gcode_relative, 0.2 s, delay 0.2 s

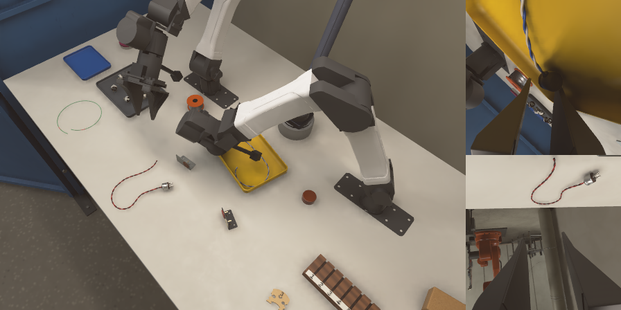R 329 -248 134, 69 29 -67, -38 92 0, 40. L 193 -132 25, -39 -70 -60, 83 2 -56, 27. Camera 601 319 787, -42 -40 -82, -69 72 0

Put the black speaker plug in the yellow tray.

T2 G91 G1 X6.8 Y11.9 Z14.0 A0.2 B0.0 C0.0 S27.4
